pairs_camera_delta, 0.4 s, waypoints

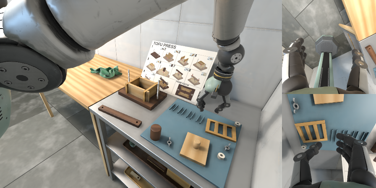R 297 57 594, 1 81 58, -87 -29 41, 39, tips 0 -29 145, 23 28 147, 0 28 146, -23 28 147. L -499 -80 648, -1 83 55, 97 -12 19, 126, tips 0 76 145, 23 -74 147, 0 -74 147, -23 -74 147. Base. Camera 483, 0 -83 -55

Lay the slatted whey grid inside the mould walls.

R: position x=+50 y=+54 z=-12 rotation rx=-2.1 ry=-1.6 rz=-1.0 grip=+8 thumb thumb_x=+0 thumb_y=-6 thumb_z=+0 index index_x=+0 index_y=+5 index_z=+0 middle middle_x=+0 middle_y=+5 middle_z=+0 ring ring_x=+0 ring_y=+5 ring_z=+0 | L: position x=+0 y=+0 z=+0 rotation rx=+0.1 ry=+0.0 rz=+0.0 | base forward=+0 left=+0 turn_left=+0.0
